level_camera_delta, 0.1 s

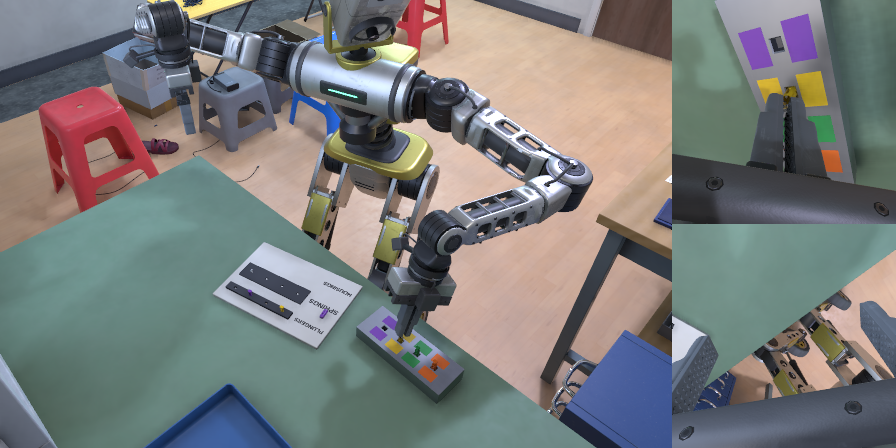R -329 622 1024, 0 100 0, -31 0 95, 110. L 119 816 596, -25 94 -23, 93 29 20, 4. Base. Camera 879, 0 68 73, 100 1 0

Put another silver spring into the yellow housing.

L500503500500500500502 B500500500
